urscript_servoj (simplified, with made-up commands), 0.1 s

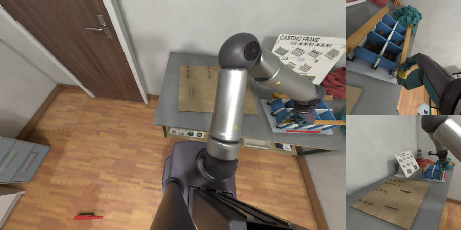R joints -6 46 -75 108 43 31 11, 334 -405 117, 0 2 -100, -6 -100 -2, 20, tips 16 30 124, 23 65 125, 6 66 125, -10 43 56, -22 41 51. Torso joints 606. Base. Camera 4 161 671, 44 6 -90, 14 -99 0
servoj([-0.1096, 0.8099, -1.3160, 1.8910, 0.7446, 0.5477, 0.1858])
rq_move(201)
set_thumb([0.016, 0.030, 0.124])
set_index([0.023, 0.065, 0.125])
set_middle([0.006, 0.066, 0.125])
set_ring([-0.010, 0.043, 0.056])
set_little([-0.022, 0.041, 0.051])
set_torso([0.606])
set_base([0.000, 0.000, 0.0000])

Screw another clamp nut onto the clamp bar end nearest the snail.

servoj([-0.1371, 1.1501, -1.5136, 1.7173, 0.7053, 0.9720, 0.8243])
rq_move(241)
set_thumb([0.016, 0.038, 0.122])
set_index([0.023, 0.061, 0.124])
set_middle([0.006, 0.060, 0.123])
set_ring([-0.011, 0.043, 0.056])
set_little([-0.021, 0.041, 0.051])
set_base([0.000, 0.000, 0.0002])
